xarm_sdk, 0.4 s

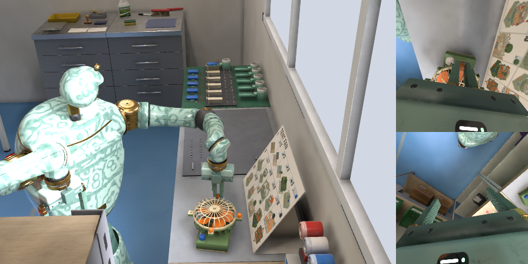R 378 -260 278, 0 0 -100, 0 100 0, 110. L 545 244 122, 1 1 -100, 88 47 1, 12. Base. Camera 1301 -754 1113, -56 66 -50, 78 63 -3
right.set_servo_cartesian([378.0, -259.6, 277.6, -180.0, -0.1, 180.0])
right.set_gripper_position(850)
left.set_servo_cartesian([544.7, 244.5, 122.4, 179.4, -0.3, 118.4])
left.set_gripper_position(92)
base.move(0.0, 0.0, 0.0)

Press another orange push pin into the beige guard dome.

right.set_servo_cartesian([378.7, -259.4, 277.4, -179.9, -0.2, 180.0])
left.set_servo_cartesian([545.3, 243.0, 106.5, 179.5, -0.4, 118.3])
left.set_gripper_position(0)
base.move(0.0, 0.1, 0.0)
